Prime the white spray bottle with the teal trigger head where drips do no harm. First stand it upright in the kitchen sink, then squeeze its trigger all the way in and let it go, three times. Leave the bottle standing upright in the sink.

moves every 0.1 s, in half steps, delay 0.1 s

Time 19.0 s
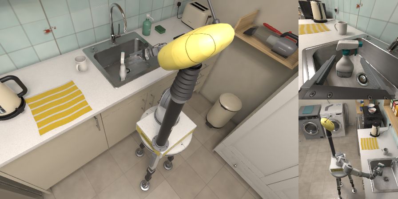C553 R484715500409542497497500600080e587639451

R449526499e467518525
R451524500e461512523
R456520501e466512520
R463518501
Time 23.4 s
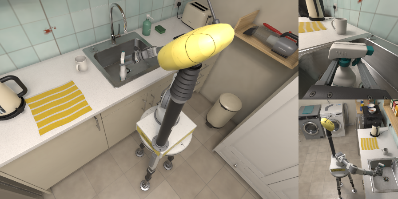C553 R468723500410543497497500600052e577644457

hold
hold
R500500500500500500527
hold
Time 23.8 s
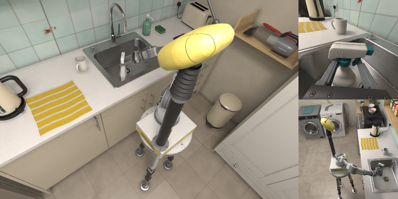C553 R468723500410542497497500600052e577644457

hold
hold
hold
hold
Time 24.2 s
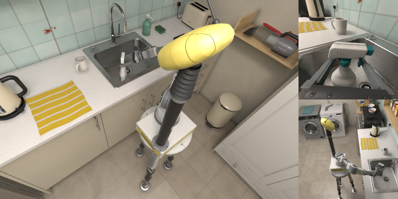C553 R468723500410542497497500600079e577644457

R508496500
R520490501
R539482502
R558474500
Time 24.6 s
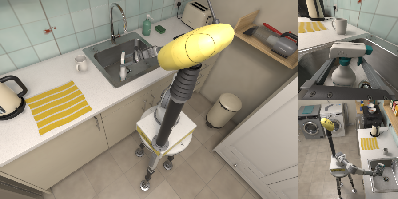C553 R470722500410542497497500600079e578643456

R568462501501500496500
R570450501501498488500
R566444500500498484500
R556446500499500481500
